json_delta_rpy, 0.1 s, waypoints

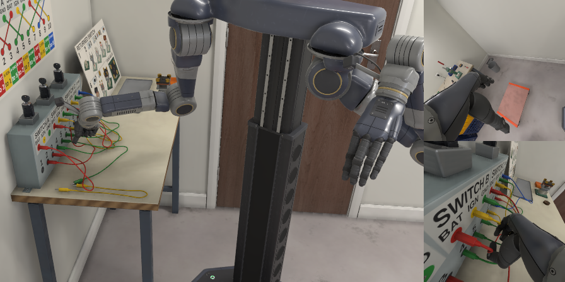R 194 -625 59, 23 -34 -91, -84 -55 0, 6, tips 17 32 107, 18 62 108, 7 44 74, -10 40 66, -22 39 59. L 265 367 406, 0 0 -100, -100 0 0, 96, tips 15 12 123, 21 -106 124, 4 -106 125, -13 -107 122, -28 -104 102. Base. Camera 1074 550 885, -72 -48 -50, -58 81 5

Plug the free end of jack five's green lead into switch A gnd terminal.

{"right": {"position": {"x": -4.6, "y": 6.5, "z": 16.1}, "rotation": {"roll": -0.5, "pitch": 0.2, "yaw": -0.2}, "grip": 0.00, "thumb": {"thumb_x": 0.0, "thumb_y": 4.0, "thumb_z": -1.0}, "index": {"index_x": 1.0, "index_y": -5.0, "index_z": 0.0}, "middle": {"middle_x": 0.0, "middle_y": -0.6, "middle_z": 0.7}, "ring": {"ring_x": 0.0, "ring_y": -0.1, "ring_z": 0.0}, "little": {"little_x": 0.6, "little_y": -0.1, "little_z": -0.8}}, "left": {"position": {"x": -0.2, "y": 0.3, "z": 0.0}}, "base": {"forward": 0.2, "left": -0.3, "turn_left": 0.0}}
